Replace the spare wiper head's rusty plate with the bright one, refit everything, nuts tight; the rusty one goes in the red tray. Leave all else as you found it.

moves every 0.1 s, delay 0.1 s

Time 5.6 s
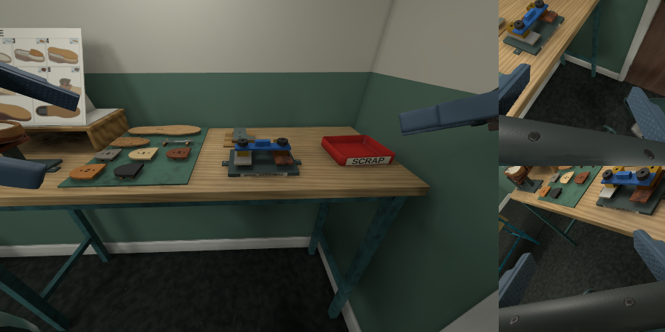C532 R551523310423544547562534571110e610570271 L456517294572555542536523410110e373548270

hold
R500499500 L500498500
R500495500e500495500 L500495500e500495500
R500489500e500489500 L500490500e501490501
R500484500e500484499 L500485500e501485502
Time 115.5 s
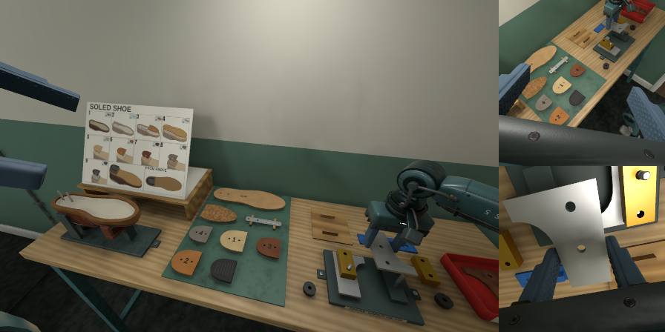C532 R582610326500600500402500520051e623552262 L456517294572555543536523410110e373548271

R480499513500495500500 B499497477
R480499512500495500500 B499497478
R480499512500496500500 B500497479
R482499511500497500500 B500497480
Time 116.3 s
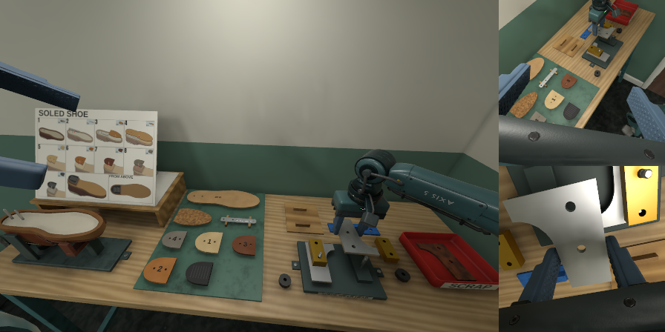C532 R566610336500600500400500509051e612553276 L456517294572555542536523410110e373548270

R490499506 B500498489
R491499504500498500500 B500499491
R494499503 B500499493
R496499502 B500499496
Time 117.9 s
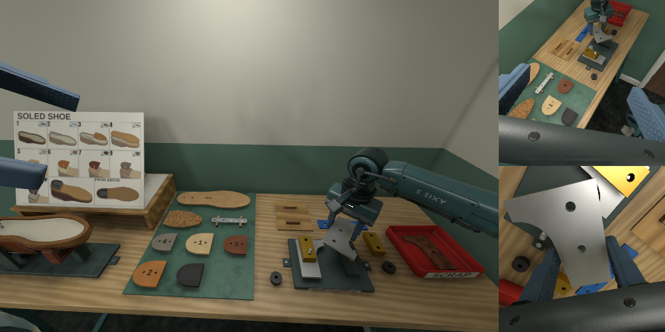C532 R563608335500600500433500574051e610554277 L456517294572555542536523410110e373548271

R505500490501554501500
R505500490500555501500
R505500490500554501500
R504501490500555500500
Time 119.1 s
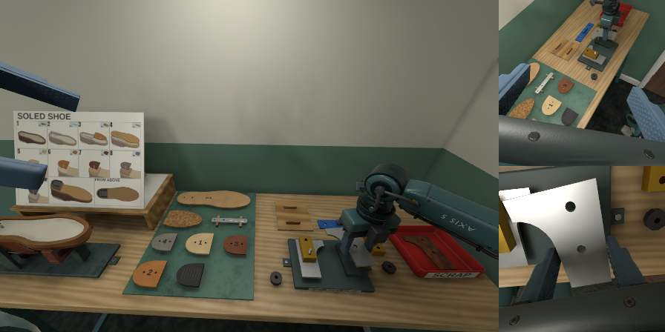C532 R568612324501600498600499506051e617561268 L456517294572555542536523410110e373548271

R500502499500506501500
hold
hold
hold
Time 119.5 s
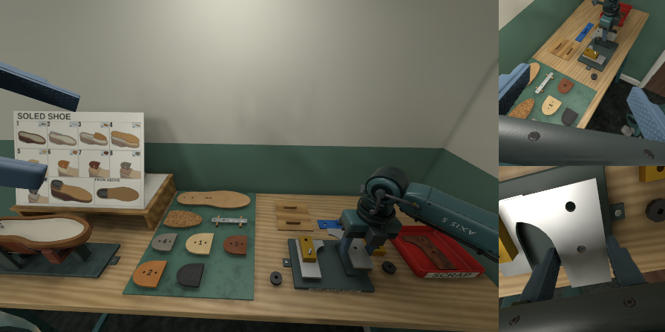C532 R568613323500600498600500497051e617562267 L456517294572555542536523410110e373548271

R500500499501500499500
R501501498
R501503498
R500504500
R500505500
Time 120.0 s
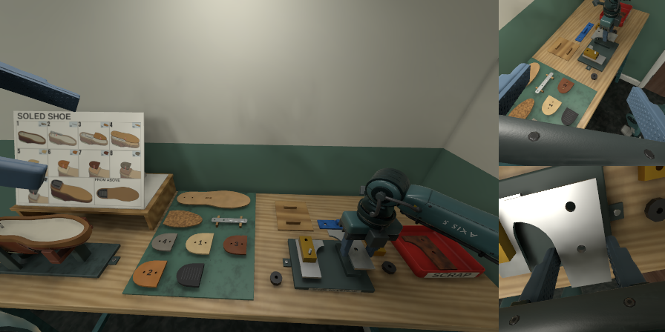C532 R569614323501600499600499497051e617562267 L456517294572555542536523410110e373548271

R500505500
R500505500
R500505500
R500505500
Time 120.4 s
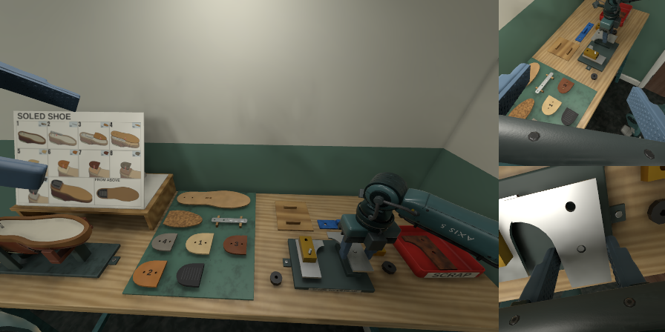C532 R569617323501600499600499497051e617563267 L456517294572555542536523410110e373548271

R500504500
R500504500
R500505500
R500505500
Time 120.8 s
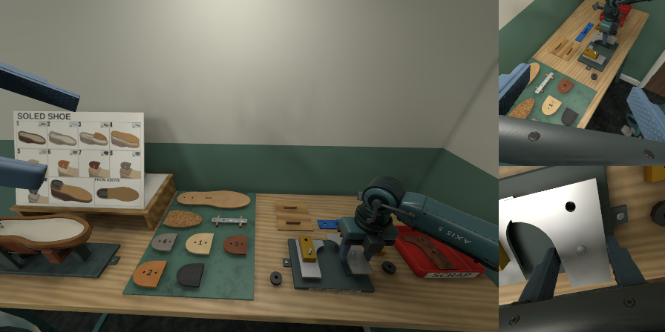C532 R569619323501600499600499497051e617564266 L456517294572555542536523410110e373548271

R500505500
R500505500
R500505500
R500504500
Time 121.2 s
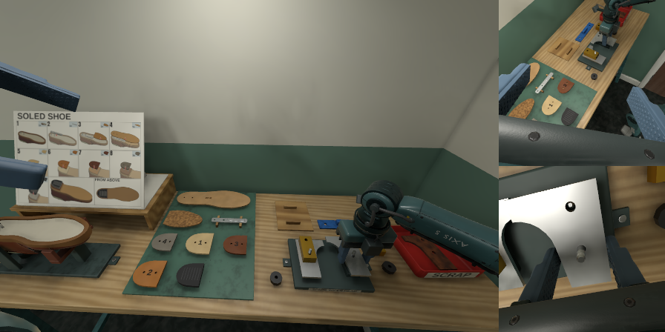C532 R569622323501600499600499497051e617565266 L456517294572555542536523410110e373548271

R500504500
R500505500
R500505500
R500505500
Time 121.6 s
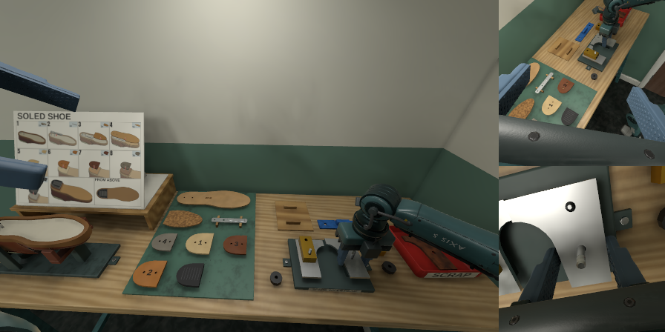C532 R569624323501600499600499497051e617566266 L456517294572555542536523410110e373548271

R500504500
R500503500
hold
hold
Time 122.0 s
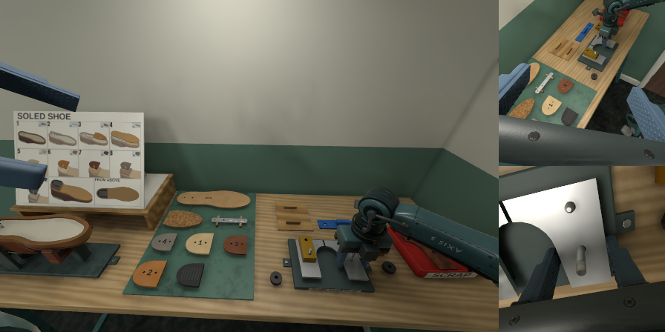C532 R569626323500600499600500497051e616567266 L456517294572555543536523410110e373548271

R500501500500501500514
hold
R500501500
hold
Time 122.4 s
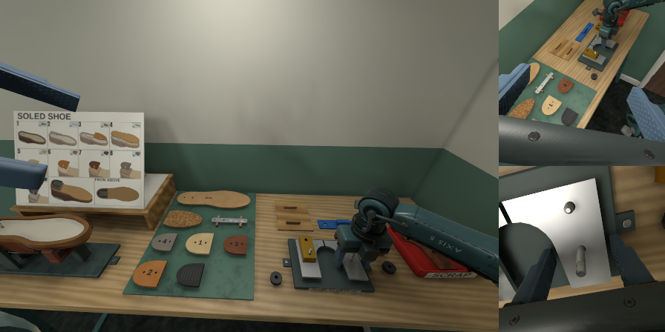C532 R569626323500600499600500496065e616567266 L456517294572555543536523410110e373548271

hold
hold
R500493500
R500485500501500500482
R502474502505500500500e508485497
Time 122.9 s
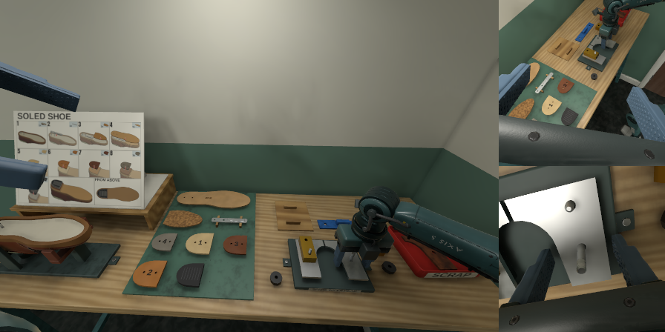C532 R569625323500600499600500496065e616567266 L456517294572555542536523410110e373548271

R506466504510499500500e513482491
R516467507513500499500
R526476510515500499500
R536495514517500500500
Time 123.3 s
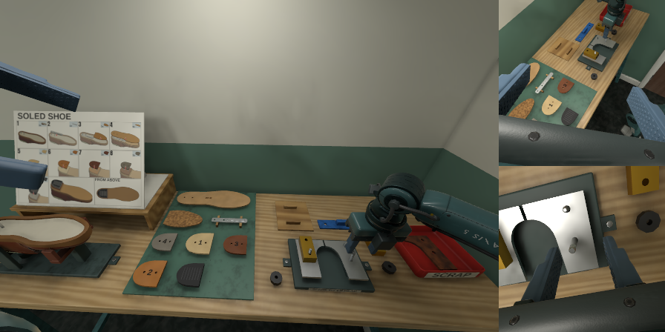C532 R573612325501599515600499496047e621561262 L456517294572555542536523410110e373548271

R541513516519499500500
R541524517520499499500
R535528517519499499500
R524526514513500499500
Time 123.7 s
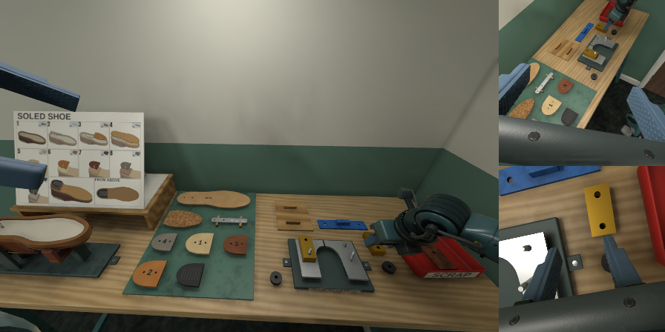C532 R590617332501591541600500497047e628561248 L456517294572555542536523410110e373548271

R513520509507500500500
R505511505503500500500
R503506502
hold
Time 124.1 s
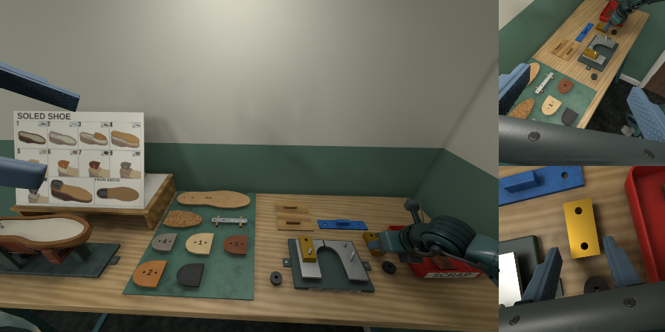C532 R595624336502587550600500497047e629564243 L456517294572555542536523410110e373548271

hold
hold
R501508503500501500500
R502515506500503500500
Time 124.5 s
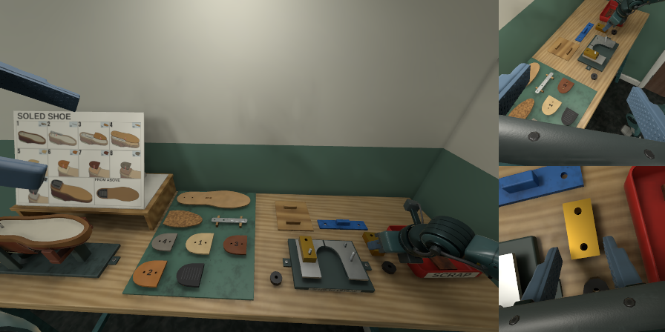C532 R595625336502587550600500497047e629564243 L456517294572555543536523410110e373548271

R501516507
R500511506
R501507504
R500504502
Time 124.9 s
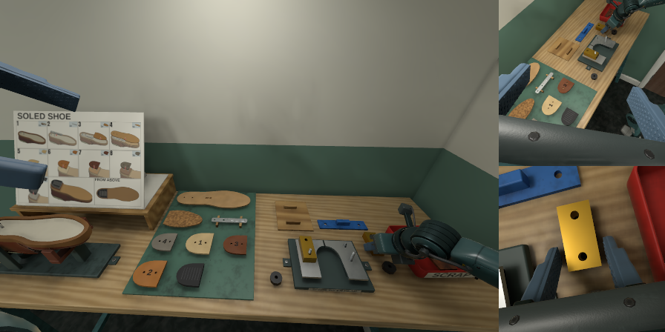C532 R596631339503587550600500494047e627567246 L456517294572555543536523410110e373548271

hold
R500500500
R500500500500500500460
R500500500500500500460
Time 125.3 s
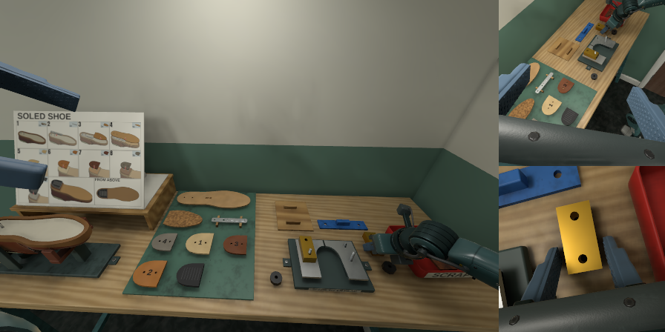C532 R596632339503587550600500494047e627567246 L456517294572555543536523410110e373548271

R500500500500500500460
R500500500500500500464
hold
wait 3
R500496500
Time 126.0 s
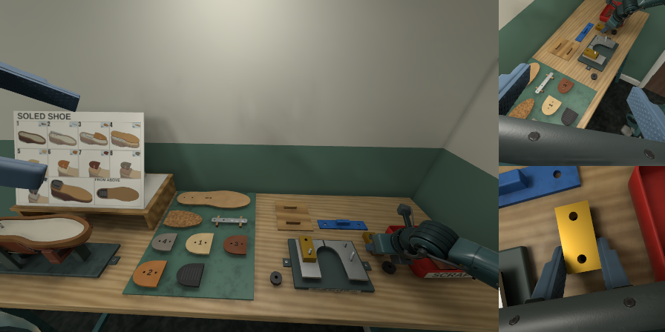C532 R596632339503587550600500494034e627567246 L456517294572555543536523410110e373548271

R499491500
R495480499501500500500
R489472495
R480467491
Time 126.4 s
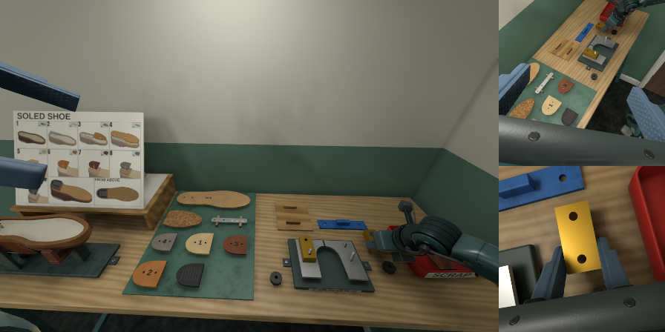C532 R594627338503587550600500494034e627566246 L456517294572555542536523410110e373548270

R472469487
R467472486501499500500e500493505
R465476485e499493508
R465480485e497498510
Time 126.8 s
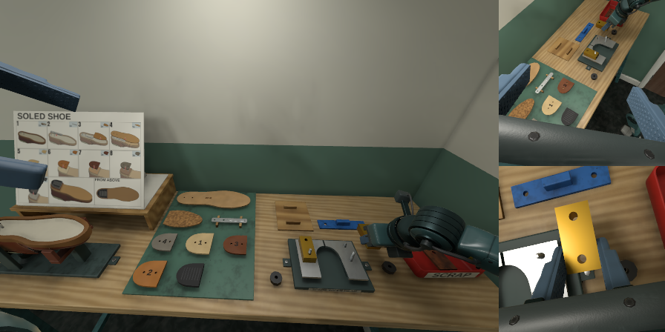C532 R582615333503587550600500495034e628563247 L456517294572555542536523410110e373548270

R467486485500499500500
R475494489
R485501494
R493504497
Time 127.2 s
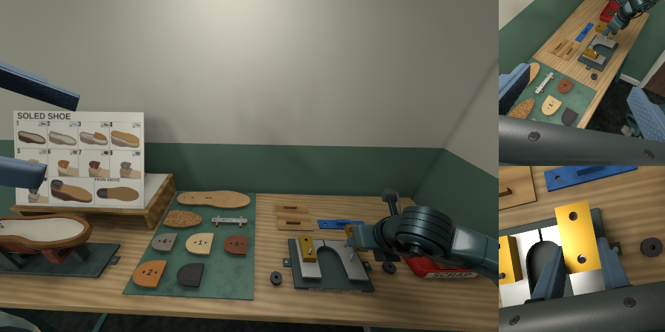C532 R570610327503587550600500496034e626563251 L456517294572555542536523410110e373548270

R496502498
hold
hold
hold
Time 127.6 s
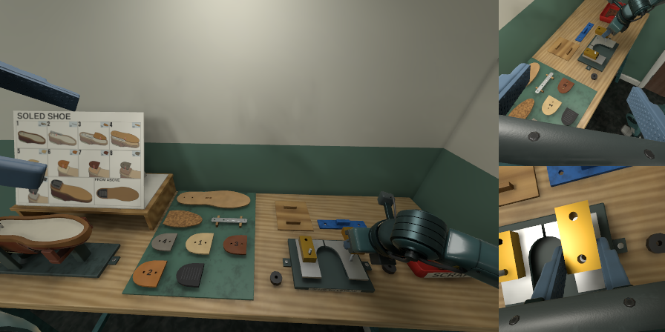C532 R569611327502587550600500496034e626564252 L456517294572555543536523410110e373548270

R500500500
R500501500
R500503500501500501500
R500504500
R501504500
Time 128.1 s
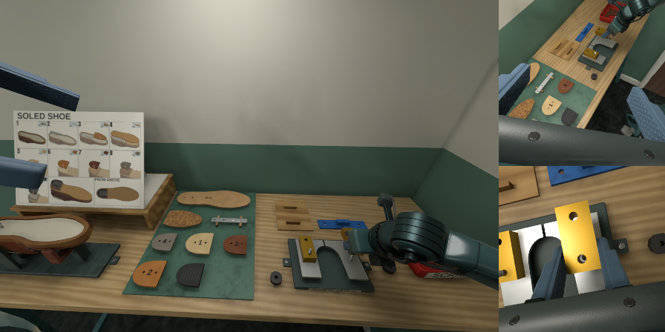C532 R569612327502586550600501496034e626565251 L456517294572555542536523410110e373548270

R500504500
R500504500
R500504500
R500504500
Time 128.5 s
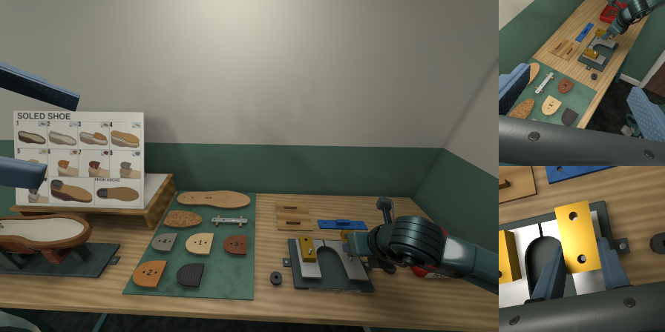C532 R569615327502586550600501496034e626566251 L456517294572555542536523410110e373548270

R500504500
R500505500
R499505499
R499504499
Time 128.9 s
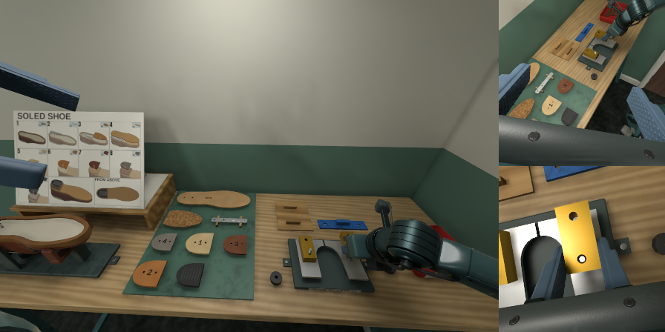C532 R569617327502586550600501496034e625567251 L456517294572555542536523410110e373548270

R500504500
R500504500
R500504500
R500504500
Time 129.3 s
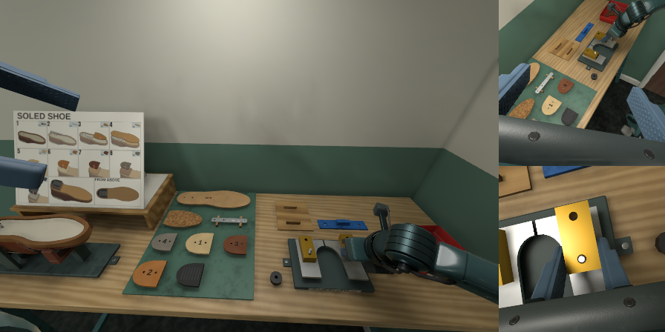C532 R569619327502586550600501496034e625568251 L456517294572555542536523410110e373548270

R500505499
R500505499
R500504500
R500502500
